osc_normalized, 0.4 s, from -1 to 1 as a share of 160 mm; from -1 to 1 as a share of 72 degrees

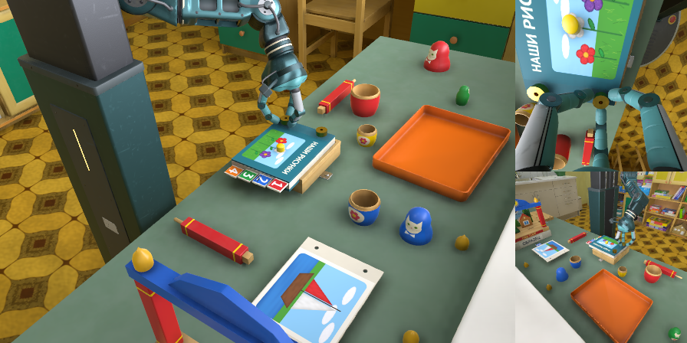R 217 -219 73, 0 1 -100, 35 94 1, 27, tips 0 -22 150, 19 11 150, -19 11 150. Base. Camera -545 -761 670, 60 50 -63, 60 -80 -7

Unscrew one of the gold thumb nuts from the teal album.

[0.002, -0.003, -0.002, -0.003, 0.004, -0.668, 0.53, 0.000, -0.015, 0.014, 0.013, 0.006, 0.012, -0.004, 0.005, 0.011, 0.000, 0.000, 0.000]
